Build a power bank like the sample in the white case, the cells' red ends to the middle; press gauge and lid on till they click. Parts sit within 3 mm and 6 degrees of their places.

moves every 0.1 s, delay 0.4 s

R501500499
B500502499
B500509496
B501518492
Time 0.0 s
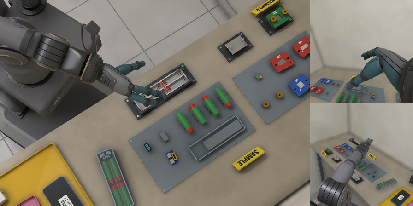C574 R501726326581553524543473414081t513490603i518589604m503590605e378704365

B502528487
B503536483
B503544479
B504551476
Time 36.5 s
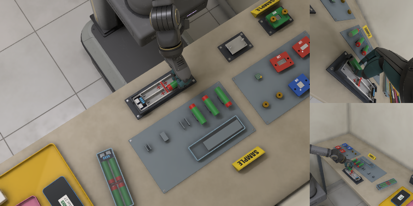C574 R519799350485598485555496417007t513525604i513551605m505538554e501734452

R501503500497500505500
R501502500
hold
hold
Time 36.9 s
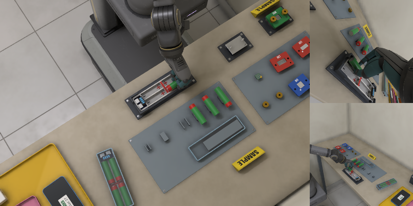C574 R519800349481597482555495417007t513525604i513551605m505538554e502734453

hold
Rt501505499i501495499
Rt500502500i500498500
Rt500499500i500501500
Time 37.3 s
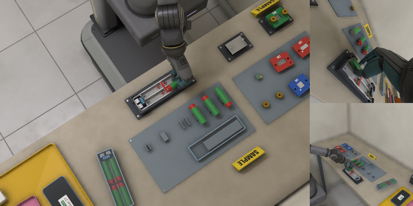C574 R519800350478595480556495417007t513525604i513551605m505538554e502734454

Rt500499500
Rt500498500i500502500
Rt500497500i500502500
Rt501494500i500506500m500500501
Rt501494500m500498503
Rt500496500m500500503
Rt499500500m500500502
R500499499t500502500m500500505
R500495499t500502500m500500502
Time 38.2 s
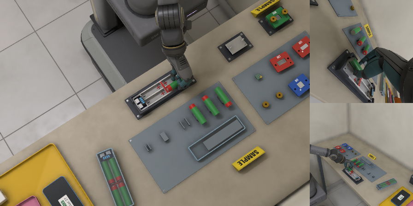C574 R519800350478595480556496417013t513521605i513555606m505538555e502734454

R500491499499499499500m500500502
R503487496499498498500m500500502
R506487493499498497500
R509490490499498498500
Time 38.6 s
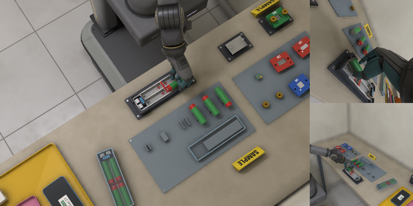C574 R519800350478595480556496417017t513519605i513559606m505537559e502734454

R509495490499498498500m500500501
R507501492
R504506495
R502509497
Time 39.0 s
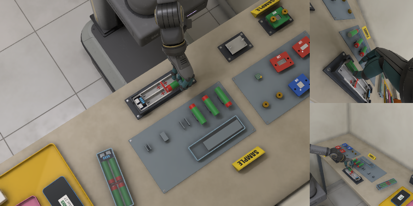C574 R520796348480596479557493418016t513520605i513559606m505536561e502734454

R501511499
R500511499
R500510499
Rt502505499
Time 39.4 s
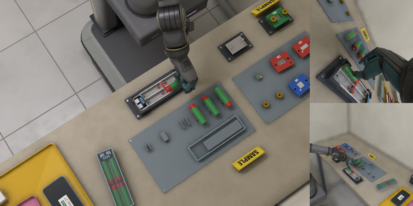C574 R523797346482596478558492419017t512518605i513559606m505536562e501734451

Rt503506499
R500502497
R500497497t504507500
R500491497t505508500
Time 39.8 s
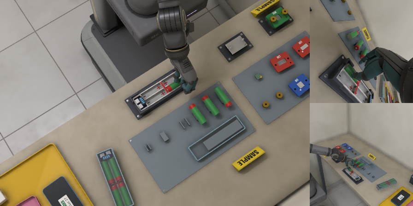C574 R523798347482596478558492419020t510516605i513559606m505536562e501734451

R500486498
R500487499t503508499
Rt500502500
Rt498498500
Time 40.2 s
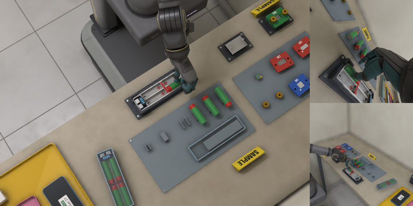C574 R523798347481596478558493419019t511516605i513559606m505536562e501734451

Rt498496500
hold
R500500499t499498500
R501498497500496500500
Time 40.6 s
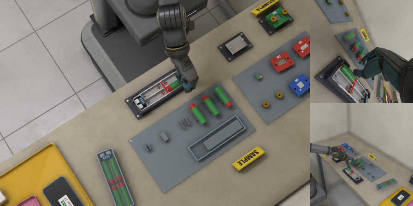C574 R523795346482596478558492419012t514523604i513559606m505536562e501734452

R503493493500488501500t500499500
R505491490500478501500t500499500
R507492487500468502500
R507495484499461502500
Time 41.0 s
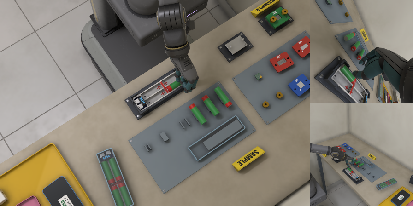C574 R523794346482596478558492419015t513520604i513559606m505536562e501734452

R508498483499457502500
R508499482499456503500
R508500482499455503500
R507500482499455503500
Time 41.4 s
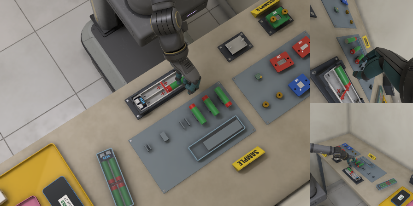C574 R525792343487596473579494439016t513519604i513559606m505536562e497733445

R507501482499455502500
R507501482499456502500e498514443
R507501482499456502500
R507503482499457502500
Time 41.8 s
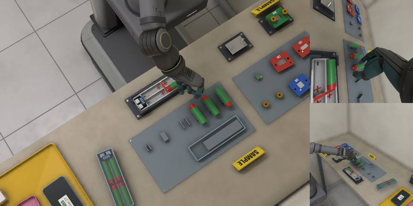C574 R527792338497595469597496477016t513519604i513559606m505536562e496732434

R506506484500460502500
R505507487500469502500
R503505492500481501500
hold
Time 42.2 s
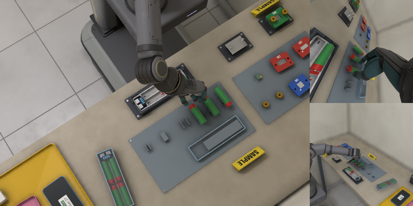C574 R530792332509595470597498525016t513519604i513559606m505536562e496736417

hold
hold
hold
R502508498
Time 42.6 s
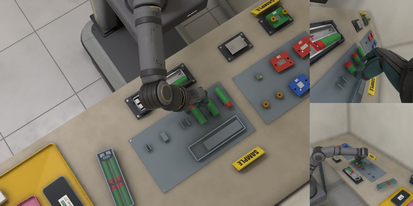C574 R532794329517595474583500556016t513519604i513559606m505536562e496744401

R503516496
R504520495
R504519496
R503513497
hold
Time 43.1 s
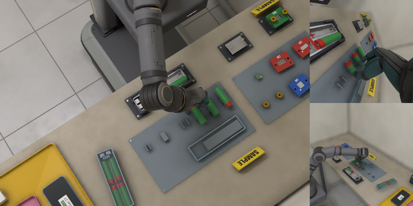C574 R532795328517595474583500556016t513519604i513559606m505536562e496744401

hold
hold
hold
Rt500502500i500495499
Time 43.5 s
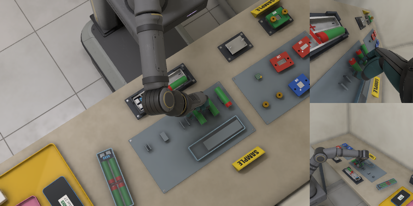C574 R533800327517595474583500556016t513519604i513559606m505536562e496745399

Rt500505500i500493499
hold
Rt500504500i500496500
Rt500504500i500496500
Ri500501500
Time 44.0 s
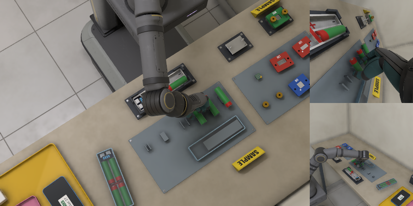C574 R534801327517595474583500556015t513520604i513557605m505536562e496745399

Rt500499500i500499500
Rt500503499i501495499m500500499
Rt500505498i501492498m500500497
R500499500i501493498
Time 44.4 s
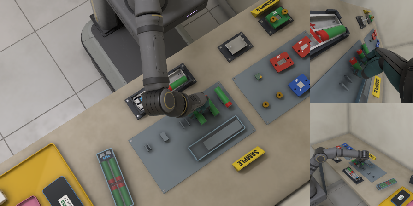C574 R534801327517595474583500556008t513524605i513553605m506536562e497745399

R499497500t500506499i501493498m500500497
R499490500500504500500m500500497
R498483501499510500500
R494478503498520500500m500500497
R487478507498530500500
R480482510497537499500
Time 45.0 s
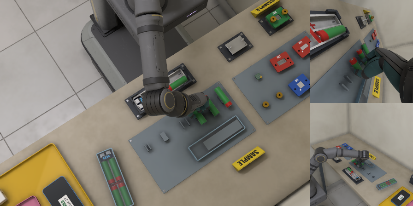C574 R534800327517595474583500556007t513525604i513552605m506537559e497745399

R475487512497540499500t501507498m500501498
R472492513497540499500
R471496514497540499500
R471498513497540499500
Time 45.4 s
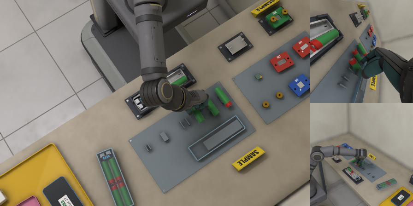C574 R531794328511595470593501536007t513525604i513551605m506537556e496739410

R471499513497541499500
R471500513497541499500
R471500513497541499500
R471502513497540499500
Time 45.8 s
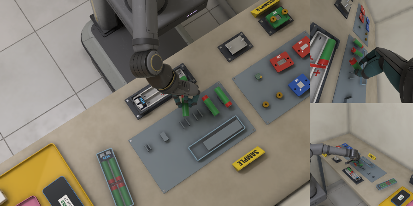C574 R522792332497593464600500493007t513525604i513551605m506538554e495733427

R473504511497539499500
R478510509497536500500
R485515505497532500500
R492513502498522500500
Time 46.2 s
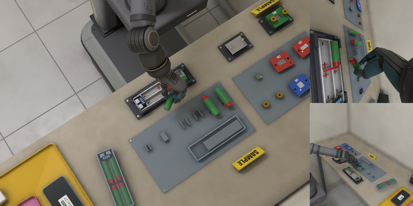C574 R512792336482592466587498450007t513525604i513551605m506538554e496732441

R497508500
hold
hold
hold
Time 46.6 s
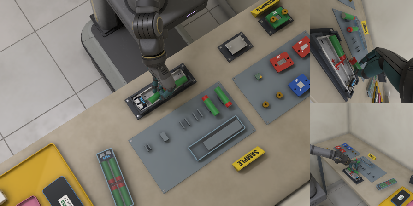C574 R505794339472592472564496424007t513525604i513551605m506538554e498733447

R500500500
R500502500
R500505501
R500507501501500499500
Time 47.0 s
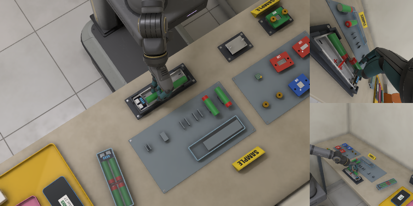C574 R504796339469591474556495417007t513525604i513551605m506538554e500733447

R500507500
R500505500
hold
R501502500
hold
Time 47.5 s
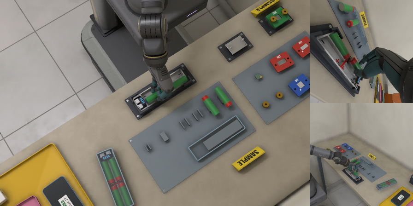C574 R504798340469592474556495417007t513525604i513551605m506538554e500733447

R502502500501499499500
R501502500502499497500
R500502499503500495500
R498503498504500494500
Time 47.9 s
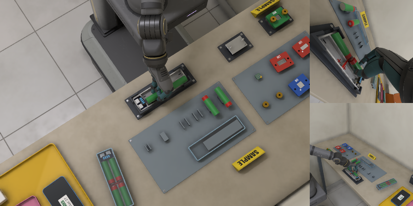C574 R505799340470592475556495417007t513525604i513551605m506538554e499733447

R498502498504500494500
hold
hold
hold
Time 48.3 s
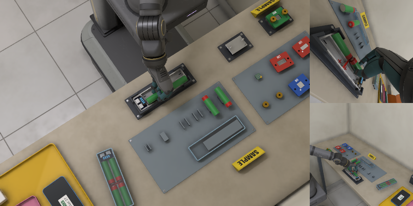C574 R505800340474594477556495417007t513525604i513551605m506538554e498733446

hold
Rt501505499i501496499
Rt500502500i500499500
Rt500499500i500501500
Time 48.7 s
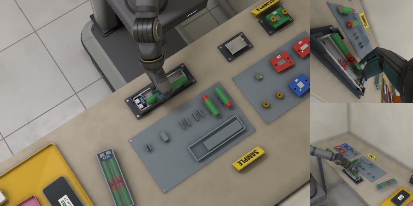C574 R504800340477595479556495417007t513525604i513551605m506538554e498733444

R500501500t500499500i500501500
Rt500498500i500502500
Rt500497500i500502500
Rt500496500i500504500
Rt500497500i500504500m500500501
Ri500504500m500499504
Rm500500505
R500499499m500500505
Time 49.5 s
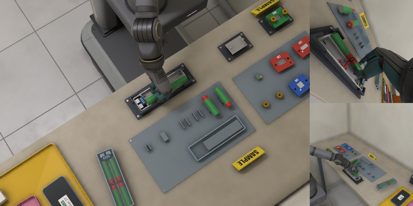C574 R504800340477595479556495417011t513523604i513554606m506538554e498733444

R500495499m500500505
R500491499500499499500
R502488495499499498500
R504487491499498497500
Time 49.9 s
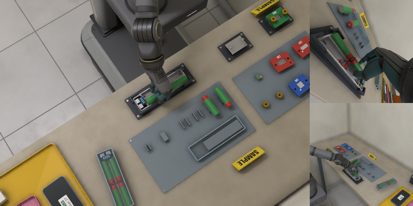C574 R504800340477595479556495417015t513520604i513558605m506537557e498733444

R506490488499498497500
R507495487500498497500
R506501490500499498500
R504506494
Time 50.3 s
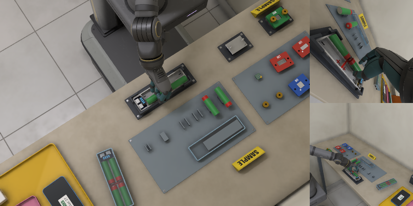C574 R505798339479595478557494418016t513520604i513559605m506537562e498733444

R501509497
R501511499
R500511499
R500510498
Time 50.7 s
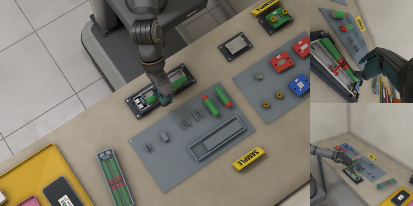C574 R507796336482596478558492419016t513519604i513559605m506537562e497732441

Rt502505500
Rt502506500
R501503498t503507500
R501498498
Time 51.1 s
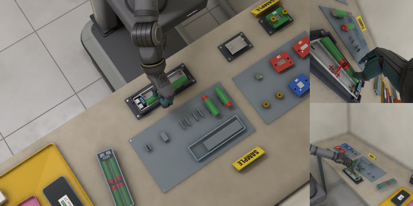C574 R507798336481596478558492419020t511516605i513559605m506537562e497732441

R501492498t503508499
R500487498t503508499
R500487498t503508499
Rt501502500
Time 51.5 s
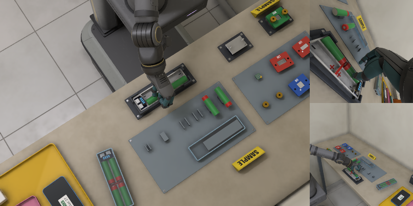C574 R507798336481596478558493419020t511516605i513559605m506537562e497732441

Rt499498500
Rt499496500
hold
Rt499498500
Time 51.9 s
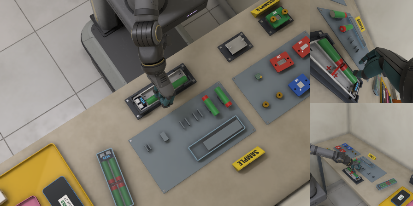C574 R507795335482596478558492419012t514523604i513559605m506537562e497732441

R503498500500497500500t499499500
R509493500500491500500
R516491500500482501500
R522492500500473502500
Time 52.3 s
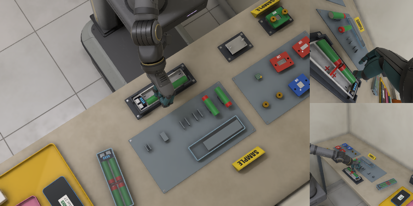C574 R507794335482596478558492419015t513520604i513559605m506537562e497732442

R526496500500466502500
R528498499500463502500
R529499499499461502500
R529499499499461502500
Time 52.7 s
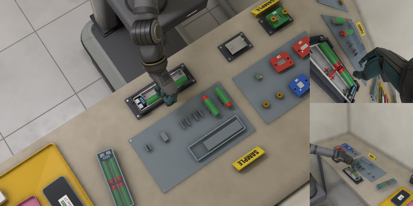C574 R510793336484596476567493426016t513520604i513559605m506537562e497732441

R529500499499461502500
R529500499500461502500
R529500499500461502500
R529500499500460502500
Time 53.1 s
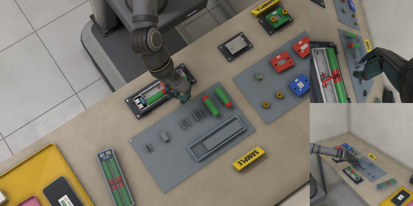C574 R519792336492595471590495457016t513520604i513559605m506537562e496732435

R528501499500461502500
R528501499500461502500
R527503498500463502500e502515461
R525506497499466502500
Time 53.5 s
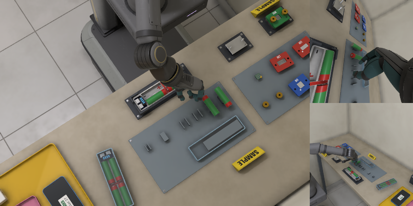C574 R530792335504595469600497504016t513520604i513559605m506537562e496734423

R518507497500474501500
hold
R505502499500493500500
hold
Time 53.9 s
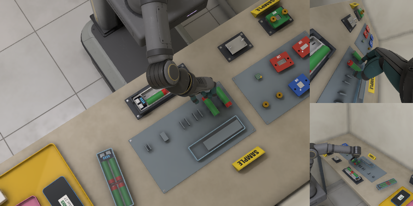C574 R539792335514595473590500544016t513520604i513559605m506537562e498738410

hold
hold
R501508498
R502516497
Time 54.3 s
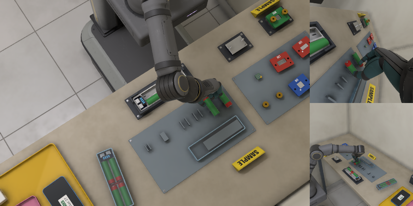C574 R542794335517595475583500556016t513520604i513559605m506537562e498741406

R503520496
R503519496
R502512497
R501507498
hold
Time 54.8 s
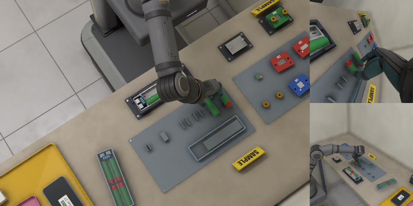C574 R542796335517595474583500556016t513520604i513559605m506537562e498741405

hold
hold
Rt500502500i499497500
Rt500504500i499495500
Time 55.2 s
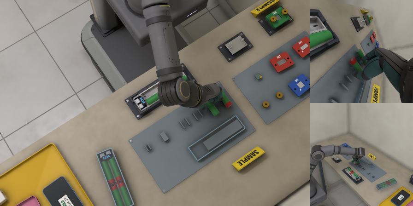C574 R543800334517595475583500556016t513520604i513559605m506537562e499742404

Ri500495500
Rt500504500i500494500
Rt500504500i501494500
Ri501494500
Rt500499500i500497499
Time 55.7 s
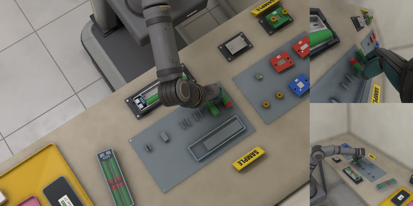C574 R543801333517595474583500556012t513522604i512556606m506537562e499742404

Rt500503499i501494498
Rt500506498i501491497m500500497
R499499499i501492498
R499496500
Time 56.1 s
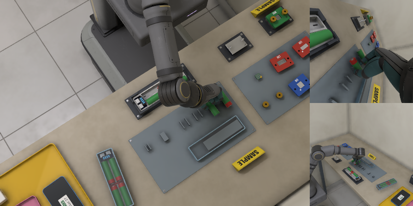C574 R543801334517595474583500556008t513524604i513552606m506537562e499742404

R499490500500503500500t501506499i501492498m500500497
R497483501499509499500
R490478503498519498500m500500497
R480477507497529496500
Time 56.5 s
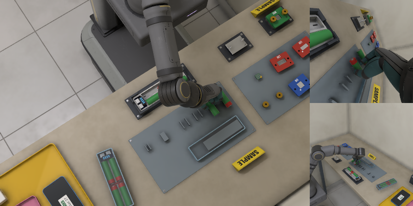C574 R543801333517595475583500556007t513525604i513551606m506537560e499742404

R469481510497536495500i501494498m500500497
R463488511496540495500
R459494512496541495500
R458498512496541495500
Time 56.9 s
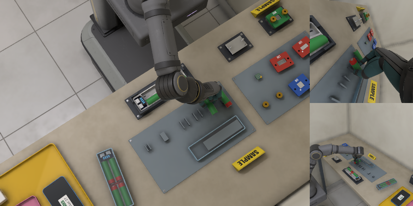C574 R541796334515595472589500546007t513524604i513550606m506537557e498740407

R458499512496541495500
R458500512496541495500
R458500512496542495500
R458500512496542495500
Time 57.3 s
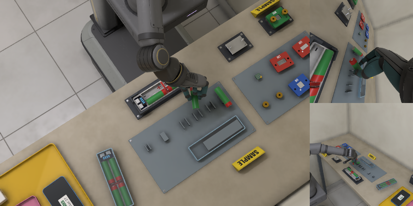C574 R528792337505592462600495500007t513524604i513551606m506537554e496733429

R459501511496542495500
R461504510496540495500
R468510508497536495500
R478516505497529496500
